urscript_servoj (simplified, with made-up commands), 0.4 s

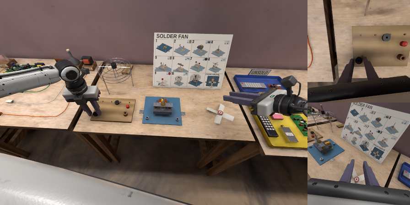R joints 28 53 -30 97 -97 46 -30, 587 -227 137, 58 58 -57, 71 -70 0, 32. L joints 61 69 -78 100 77 -77 -131, 422 390 32, -1 0 -100, 30 -95 0, 35. Torso joints 378. Base. Head 13 51. Camera 144 18 561, 61 14 -78, 23 -97 0
right: servoj([0.4954, 0.9255, -0.5289, 1.6969, -1.6956, 0.8108, -0.5211])
right: rq_move(191)
left: servoj([1.0582, 1.2062, -1.3552, 1.7447, 1.3467, -1.3471, -2.2908])
left: rq_move(185)
set_torso([0.378])
set_base([0.000, 0.000, 0.0000])
set_head([0.2323, 0.8947])

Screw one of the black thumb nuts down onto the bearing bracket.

left: servoj([1.0565, 1.2059, -1.3559, 1.7450, 1.3449, -1.3437, -2.2895])
left: rq_move(223)
set_base([0.000, 0.000, 0.0001])
set_head([0.2299, 0.8945])
